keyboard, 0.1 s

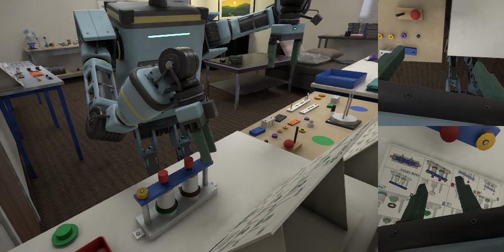R 35 278 420, 28 92 -26, 29 17 94, 45. L 326 149 781, 0 100 0, -86 0 -51, 110. Base. Camera 462, -2 45 90, 100 4 0

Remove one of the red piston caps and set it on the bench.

R> a7 r4 w5 q7 j4
